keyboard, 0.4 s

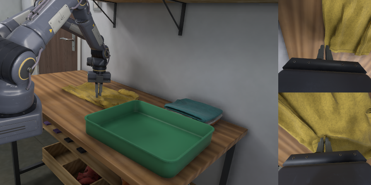R -180 370 1077, -1 100 -1, 96 1 26, 5. L -234 335 1307, 0 100 0, -66 0 -75, 5. Base. Camera 392, 3 30 95, 100 -8 0

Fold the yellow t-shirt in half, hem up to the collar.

R> d1 r3 e1 L> z2
